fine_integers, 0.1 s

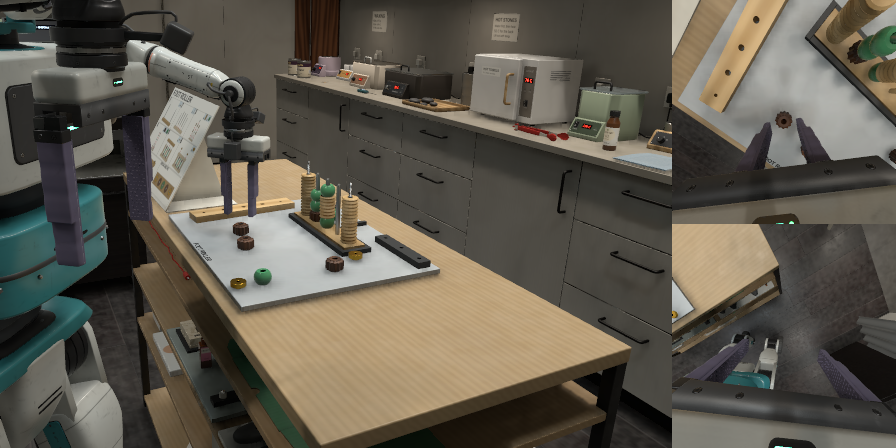R 318 -195 274, 0 0 -100, 0 -100 0, 128. L 217 503 73, 0 0 -100, 100 -8 0, 46. Base. Camera 655 -749 493, -16 93 -32, 98 18 3
31757,-19488,27380,-31406,0,-9,12800,21733,50300,7334,23031,21344,-41,4599,0,0,0

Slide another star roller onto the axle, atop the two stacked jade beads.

31750,-19467,27401,-31409,0,-6,12800,21758,50391,4600,23033,21338,-29,4599,-9,4,4
